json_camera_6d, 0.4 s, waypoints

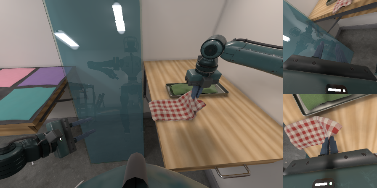R 238 6 489, 5 74 67, 100 -6 -1, 5. L -201 124 431, 56 -16 81, 30 95 -2, 37. Base. Head -2 42. Camera 1250, 0 -74 -67
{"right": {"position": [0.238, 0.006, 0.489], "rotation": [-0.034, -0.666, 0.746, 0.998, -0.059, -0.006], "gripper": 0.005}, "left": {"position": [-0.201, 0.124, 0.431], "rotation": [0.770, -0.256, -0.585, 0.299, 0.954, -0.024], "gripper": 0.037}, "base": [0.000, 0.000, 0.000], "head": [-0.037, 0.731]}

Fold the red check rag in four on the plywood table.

{"right": {"position": [0.202, -0.002, 0.481], "rotation": [-0.033, -0.667, 0.745, 0.971, -0.197, -0.134], "gripper": 0.005}, "left": {"position": [-0.201, 0.124, 0.431], "rotation": [0.770, -0.255, -0.585, 0.299, 0.954, -0.024], "gripper": 0.037}, "base": [0.000, 0.000, 0.000], "head": [-0.037, 0.731]}
